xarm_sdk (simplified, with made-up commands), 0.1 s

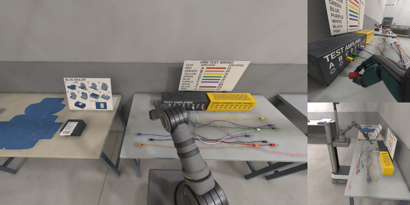R 608 73 77, 65 4 -76, 8 -100 1, 1, tips 9 31 104, 17 50 106, 6 38 52. Base. Camera 22 161 760, 71 2 -70, 3 -100 0
arm.set_servo_cartesian([607.6, 72.6, 76.8, 179.3, -40.4, 4.8])
arm.set_gripper_position(8)
arm.move_thumb(9.2, 30.5, 103.8)
arm.move_index(16.7, 49.7, 105.7)
arm.move_middle(5.8, 38.2, 52.4)
base.move(0.0, 0.0, 0.0)

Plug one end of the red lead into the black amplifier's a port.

arm.set_servo_cartesian([632.5, 78.3, 57.3, 179.8, -39.9, -0.5])
arm.set_gripper_position(0)
arm.move_thumb(18.2, 52.5, 94.8)
arm.move_index(17.7, 26.7, 94.7)
